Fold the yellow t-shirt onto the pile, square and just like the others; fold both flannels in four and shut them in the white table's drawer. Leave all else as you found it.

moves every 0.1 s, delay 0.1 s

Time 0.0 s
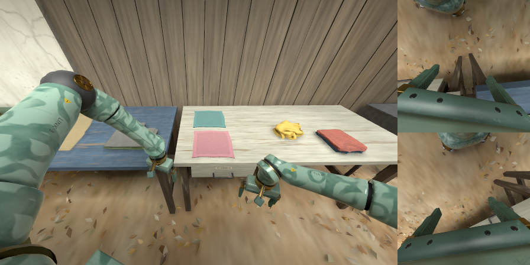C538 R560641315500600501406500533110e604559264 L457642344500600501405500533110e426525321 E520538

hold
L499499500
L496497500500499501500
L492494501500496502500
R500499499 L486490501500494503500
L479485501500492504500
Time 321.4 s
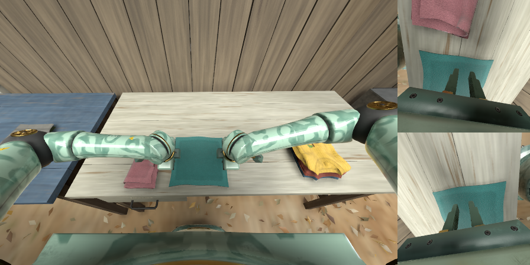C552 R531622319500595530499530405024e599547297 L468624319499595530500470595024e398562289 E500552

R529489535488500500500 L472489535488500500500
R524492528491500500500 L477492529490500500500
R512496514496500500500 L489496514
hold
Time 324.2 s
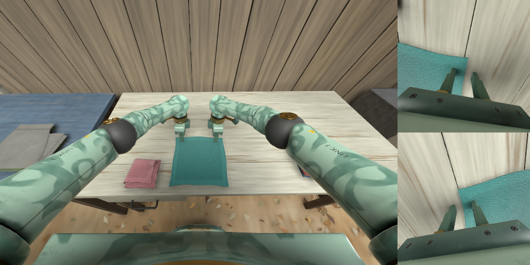C552 R524644355500599489500489401032e555562303 L476645356500599489501511599032e446565301 E500552

R499502497 L500502497
R499502496500500500496 L500502496500500501495
R499501495
R500501496499500500492 L500502496500500500494
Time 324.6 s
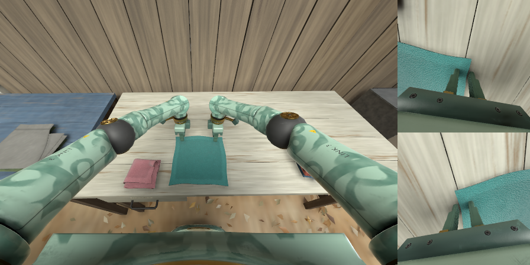C552 R523644355501599489499489401023e556562302 L476645355499599489501511599022e445566300 E500552

R501501496 L499502496
R500501497500500500496 L499502496499500500495
R501501497 L499502496
R501501497500500500495 L500502496500500500495
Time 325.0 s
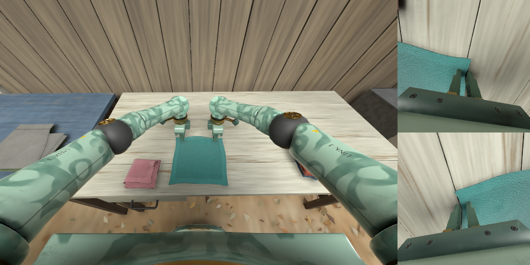C552 R523644353500599489499489401014e558562303 L476645354500599489501511599013e443566300 E500552

R500501496 L500502496
R500502496500500500497 L499503496500500500497
R501502497 L499502496
R501503497 L499503495
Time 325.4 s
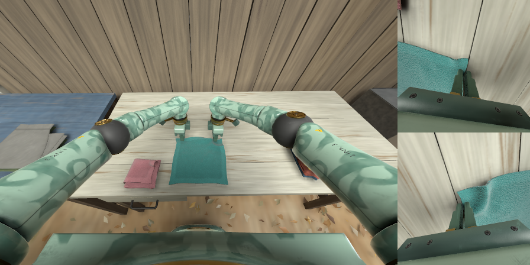C552 R523644353500599489500489401006e560562303 L476644353500599489501511599007e441566301 E500552

R500503496 L499504496
R500503495 L499504496
hold
R501503498499500500500
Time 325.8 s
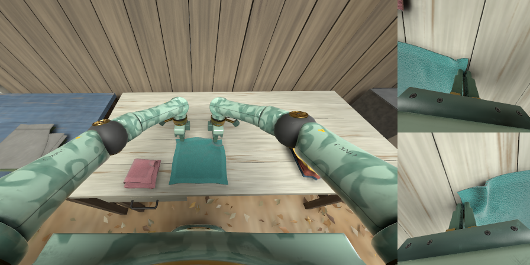C552 R523644352500599489500489401006e561562303 L476644352500599489501511599007e439567300 E500552

hold
hold
R500498498501500500500 L499499498501500500500
R500494497503500500500 L499494497503500500500
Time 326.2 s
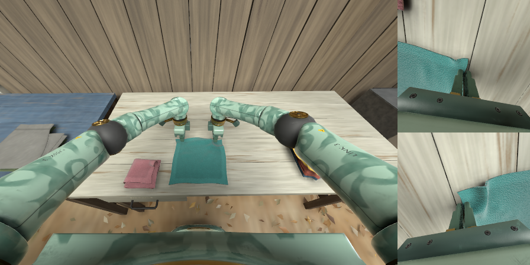C552 R523644351500599489500489401006e561562303 L476644352500599489501511599007e439567300 E500552

R500490496504500500500e517488504 L500489495504500500490
R501486495504500499500 L500487494504500500500
R501484493505500500495 L500485493505500500500
R500483492506500500500 L500483491506500500500e476491500
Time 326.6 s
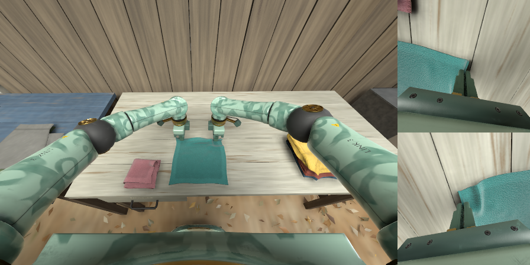C552 R523639350500600495500495400003e568557304 L476639350499600495501505600003e432566300 E500552

R501482489507500500500 L500482489507500499500e475490500
R500483487507500500500 L499483488507500499500
R500489491 L499489491
hold
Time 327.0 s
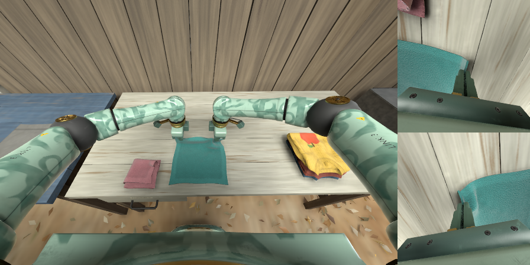C552 R523632345500600505499505400002e578551304 L476632346500600506501494600003e420562300 E500552

hold
hold
hold
R500491496503499500500 L500491496503500500500
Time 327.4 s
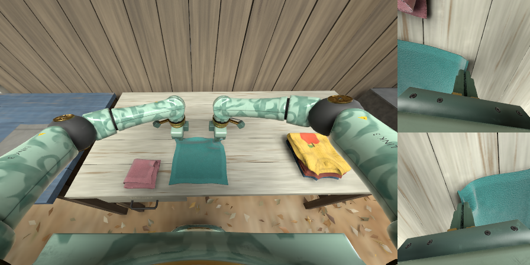C552 R523632345500600505499505400002e578550304 L476632345500600505501495600003e420562300 E500552

R501484493504499500500 L500484493505500500500
R501481490505500500500 L500481490505500500500
R501483488505500500500 L500483488504500500500
R500486487505500500500 L500485487504500500500
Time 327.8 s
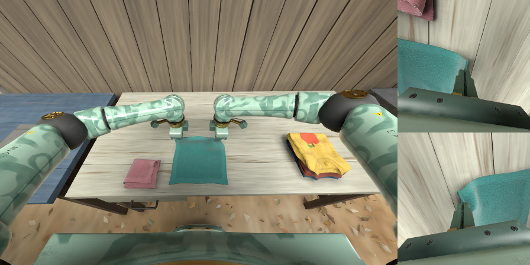C552 R523625341500599512500512401002e583546304 L476625342500599512501488599003e415558299 E500552

R500488486504500500500 L500488486505500500500
R500490484504500499500 L500490484505500500500
R501490482505500499500 L500491482505500500500
R501491480506500500500 L499492480505500500500
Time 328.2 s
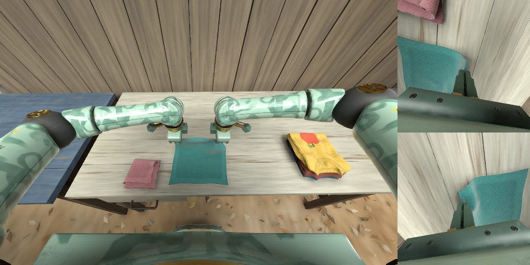C552 R523620335500598519500519402002e587542303 L476621335500598519501481598003e410557298 E500552

R500493478506500500500 L500492478506500500500
R500495476505500500500 L500494476506500500500
R500497476505500500500 L500497476505500500500
R501499477506500500500 L500500476505500499500
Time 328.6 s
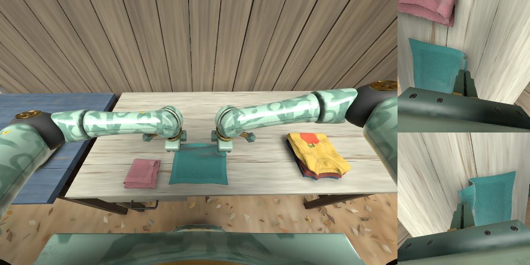C552 R523618325500596527500527404002e590540302 L476618326500596527501473596003e406556296 E500552

R501503477506500500500 L500502477506500499500
R500507476506500501500 L500506477506500499500
R500509476505500502500 L499509477506501498500
R500510478505499502500 L500510477505501498500
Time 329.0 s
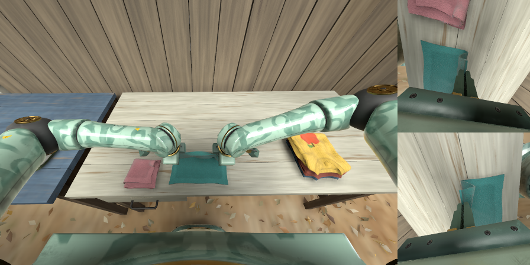C552 R523620317499594534500534406002e591542301 L476620317501594534501466594003e405558295 E500552

R500511479505499501500 L500510479505501498500
R500511481504499501500 L500511481504500498500
R501512482504499502500 L500512482503500498500
R500513483 L500513484503501498500
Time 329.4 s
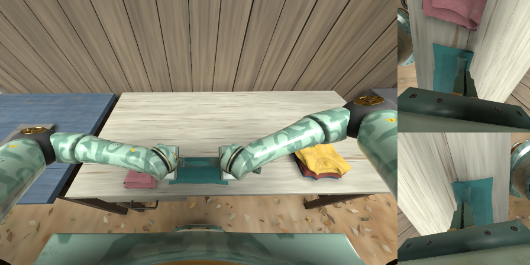C552 R523625307495591541500541409002e592550300 L476626307505591541500459591003e403566290 E500552

R500514484503500501500 L500514485503501499500
R500514486503500501500 L499514486502501499500
R501514487502499501500 L499514486502501499500
R501515488501499501500 L500515487501500498500
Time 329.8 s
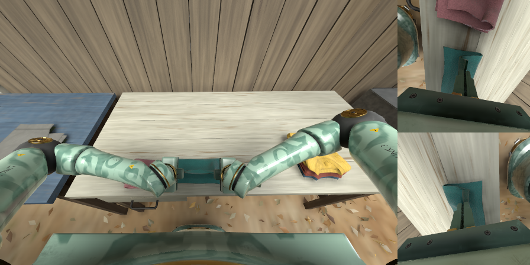C552 R523631302494590544500544410002e591555298 L476631302506590543501457590003e402570287 E500552

R500515490500500501500 L500515488
R500515491500500501500e498510497 L500515490500500499500
R500514492500499501500 L500514491500501499500
R500509495 L500509494
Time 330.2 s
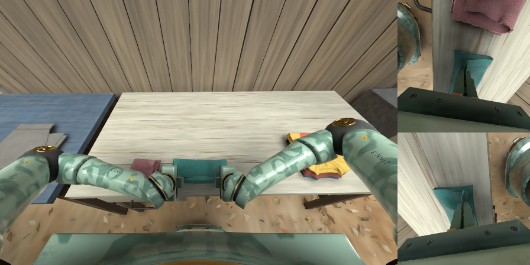C552 R523638297492590544500544410002e590562296 L476639297509590544501456590003e401575283 E500552

hold
hold
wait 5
R501502502502500500500 L498502501502500500500
R501504503504500500500 L496504503504500500500
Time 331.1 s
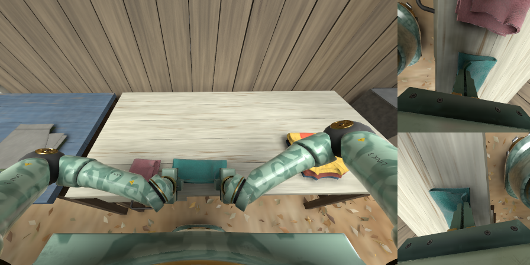C552 R523639297492590544500544410002e590563296 L476639297509589544501456590003e401576283 E500552

R500504502 L496504503
R500503501501500500510 L496503502501500500510
R501502499500500500507 L497502500500500500507
R501500497499500500510 L499500498499500500510
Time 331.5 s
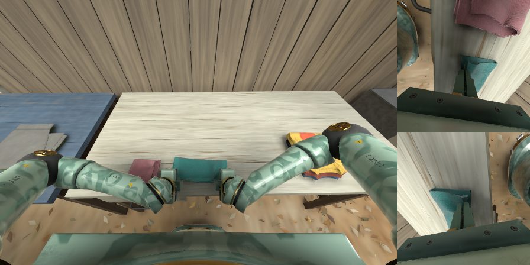C552 R524641298491588546500547412012e590564295 L474641297509588546501454589013e400576282 E500552

R500500495497500500500 L500500495497500500500e502497504
R500500495495500500508 L500500494495500501505e502496504
R500501493492500500500 L500501493493500501500e501496504
R500500492491500500500 L500501492491500500500
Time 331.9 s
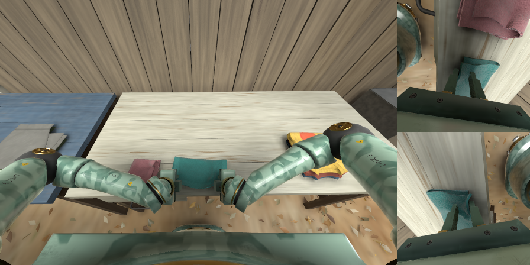C552 R524641296491591541500541409026e591563295 L474641295509591541501458591026e400574283 E500552

R500500494493500500500 L500500495493500500500
hold
L500500499
hold
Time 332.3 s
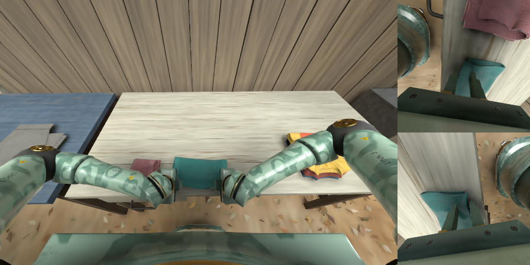C552 R524641294491594534500534406026e591561296 L474641294509594534501466594026e400573284 E500552

hold
hold
R500496496499500500500 L500496497499500500503
R500492492497500500503 L500492494497500500500
